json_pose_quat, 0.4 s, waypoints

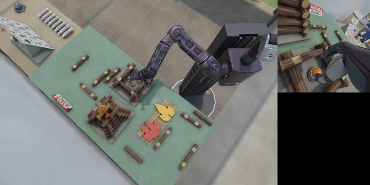R 69 -638 158, 0 0 -100, -22 -98 0, 40, tips 12 13 104, 20 66 105, 5 66 105, -8 34 55, -18 33 49. Base. Camera 498 -624 1225, -31 1 -95, 3 100 0
{"arm": {"position": [0.069, -0.638, 0.158], "rotation": [0.001, -0.994, 0.111, -0.002], "gripper": 0.040, "thumb": [0.012, 0.013, 0.104], "index": [0.020, 0.066, 0.105], "middle": [0.005, 0.066, 0.105], "ring": [-0.008, 0.034, 0.055], "little": [-0.018, 0.033, 0.049]}, "base": [0.000, 0.000, 0.000]}

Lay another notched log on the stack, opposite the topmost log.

{"arm": {"position": [0.169, -0.567, 0.141], "rotation": [0.005, -0.988, -0.152, -0.007], "gripper": 0.041, "thumb": [0.012, 0.012, 0.104], "index": [0.020, 0.065, 0.106], "little": [-0.017, 0.032, 0.050]}}
